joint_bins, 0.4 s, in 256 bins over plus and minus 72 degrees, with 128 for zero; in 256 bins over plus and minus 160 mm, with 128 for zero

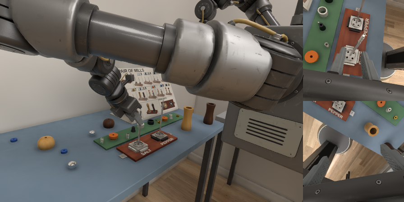R joints 138 18 -100 120 -70 42 -30, 386 -102 333, 0 0 -100, 71 -70 0, 110. L joints 106 53 -118 124 -34 13 -105, 445 174 130, 2 -64 -76, -100 -3 0, 32. Torso joints 729. Camera -19 605 392, 65 -71 -28, -72 -69 9

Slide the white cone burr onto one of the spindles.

143 139 104 120 129 136 99 255 133 121 131 110 125 142 131 73 127
